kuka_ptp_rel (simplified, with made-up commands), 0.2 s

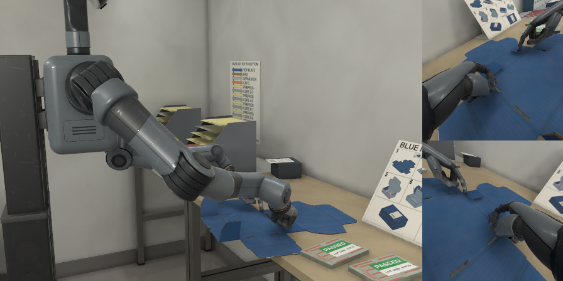R joints 34 38 -55 82 63 -31 16, 603 -74 813, -12 36 -92, 89 45 6, 0, tips 35 77 94, 29 108 121, 6 41 65, -13 37 59. L joints 15 16 -12 82 47 -57 -10, 597 147 811, -10 -36 -93, -92 39 -5, 0, tips 35 -77 94, 29 -103 123, 6 -41 65, -13 -37 59. Torso joints 738. Base. Camera -2 -1288 1344, 31 93 -18, 95 -32 -2

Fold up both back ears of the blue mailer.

R: PTP_REL {A1 0.11, A2 0.98, A3 0.31, A4 0.85, A5 0.88, A6 -0.32, A7 -0.75}
L: PTP_REL {A1 0.15, A2 0.59, A3 -0.15, A4 0.82, A5 -0.55, A6 -1.00, A7 0.47}
L: SET_index({index_x 0.3, index_y 1.3, index_z 0.2})
